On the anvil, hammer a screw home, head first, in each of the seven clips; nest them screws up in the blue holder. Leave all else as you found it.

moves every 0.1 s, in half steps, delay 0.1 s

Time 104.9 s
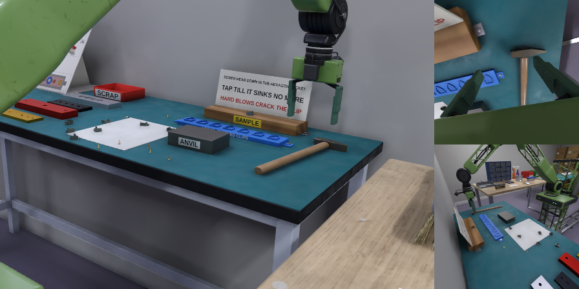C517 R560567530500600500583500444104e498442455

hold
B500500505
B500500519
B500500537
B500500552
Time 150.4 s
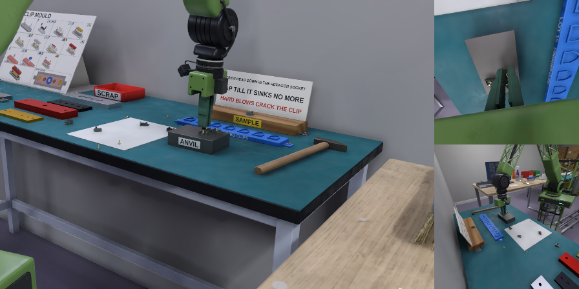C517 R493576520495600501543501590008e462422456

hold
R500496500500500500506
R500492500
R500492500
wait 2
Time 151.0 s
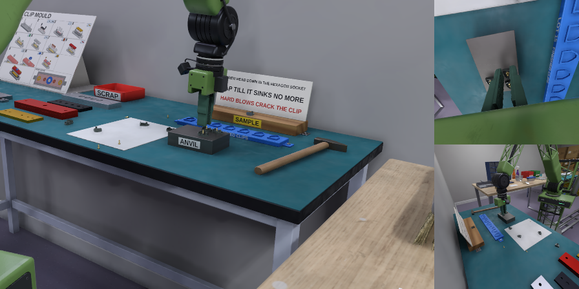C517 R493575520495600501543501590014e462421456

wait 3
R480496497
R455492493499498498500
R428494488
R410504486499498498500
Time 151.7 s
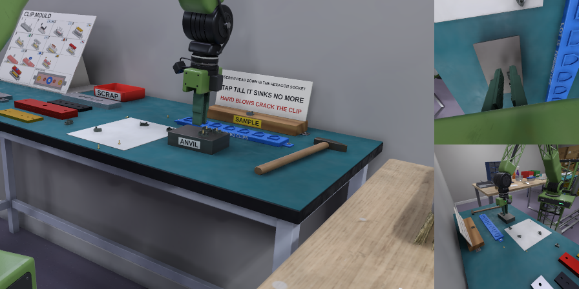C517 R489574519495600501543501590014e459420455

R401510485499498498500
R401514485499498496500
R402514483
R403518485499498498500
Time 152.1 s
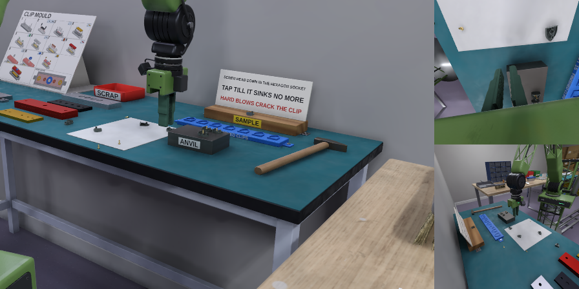C517 R468576516498600501542500591014e446416456

R407520485499498498500
R416522486499498498500
R438522489
R459520494
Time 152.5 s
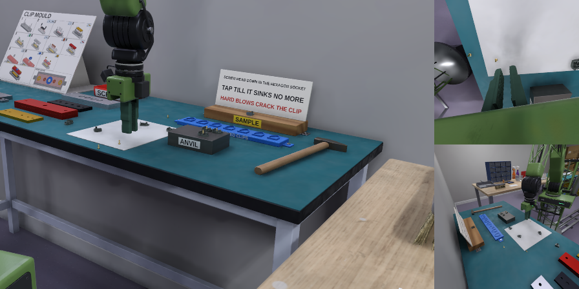C517 R448580513500600500540500592014e434415459

R480512497498500501500
R493504498
hold
hold
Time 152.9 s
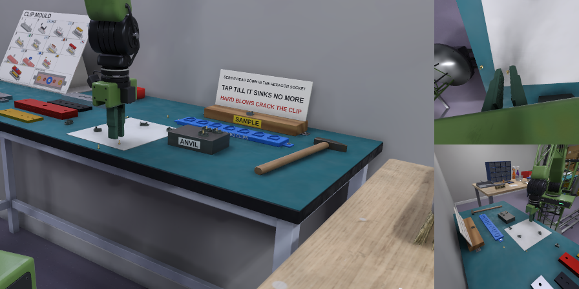C517 R442583512500600500540500592014e431416461

R500508500
R500516500500502500486
R501514502
R500506500
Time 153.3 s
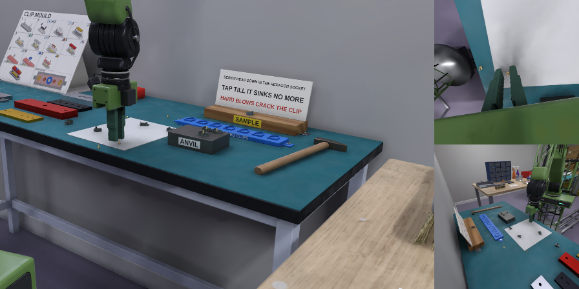C517 R442585512500600499541501591012e431417463

R502504499
hold
R500504500
hold
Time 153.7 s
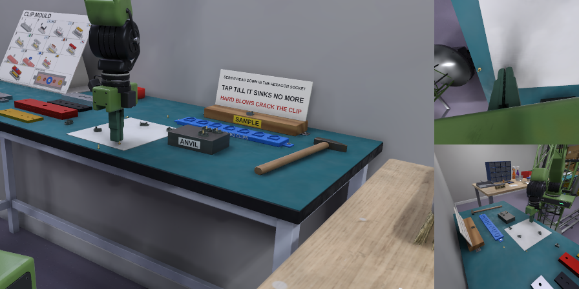C517 R442585512500600500541500591001e431418463

hold
R505492507
R514480516500498500500
R533474537500496500500
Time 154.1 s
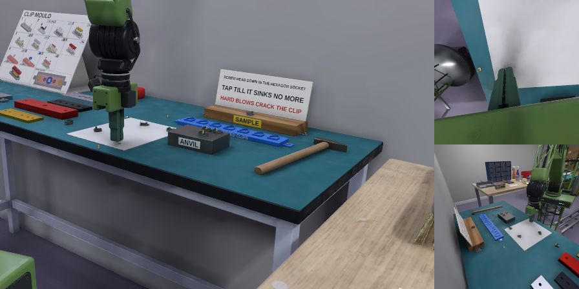C517 R443585512500600500541500591001e431418463

R551480558500494500500
R563488573500492500500
R567490578502492499500
R568494580502492499500
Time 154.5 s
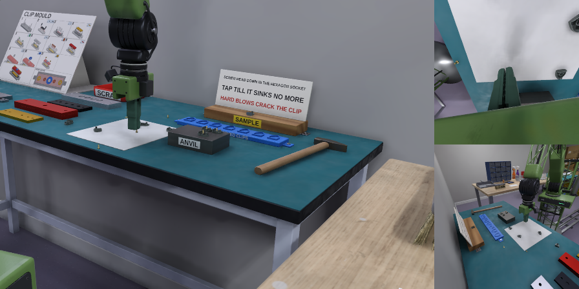C517 R453580524500600499537501593001e437420464

R566498574500492500500
R555504563500494500500
R541506549502496499500
R526508529
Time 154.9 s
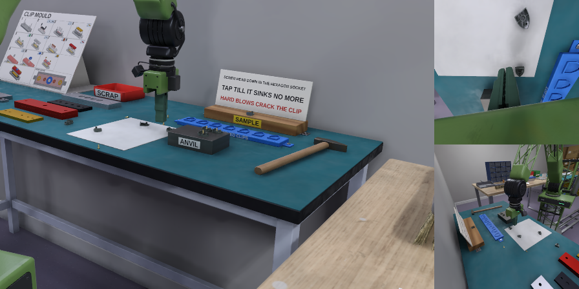C517 R466580540499600499531501595001e444427470

R510510511502498499500
R501510502
R500508500
R500506500
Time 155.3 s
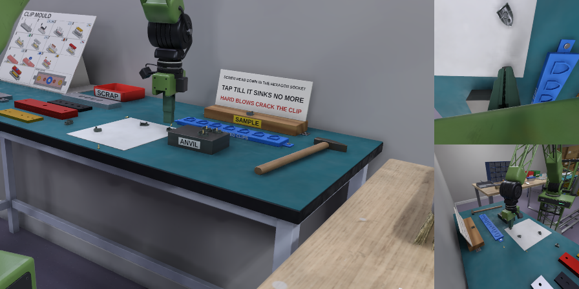C517 R470582544500600500530500595001e446430473

hold
hold
hold
R499500498500502496500
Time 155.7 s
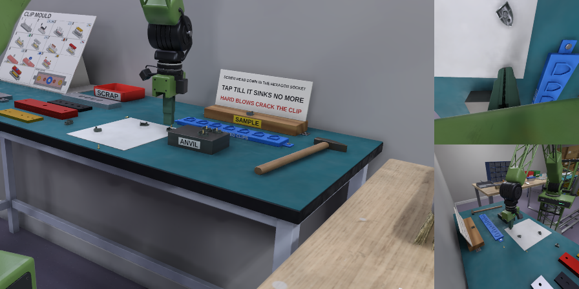C517 R470582544500600500530500595001e446431473

R499502498503504490500
hold
R501502502
R500504500
